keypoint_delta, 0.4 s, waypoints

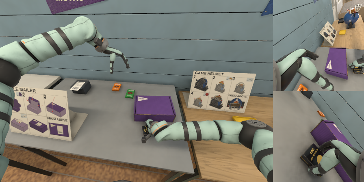R 65 578 284, 0 100 0, -20 0 98, 53, tips 13 8 105, 18 73 106, 3 73 105. L -87 248 442, 17 94 -31, -74 -9 -67, 81, tips 13 10 103, 18 -88 105, 3 -89 106. Base. Head 9 35. Camera 598, -1 67 74, 100 2 0

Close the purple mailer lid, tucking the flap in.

R500503500501501496499501505t500499500i500502500m500501500 L500500500504501504497500498t500500500i500499499m501500499 B500500500
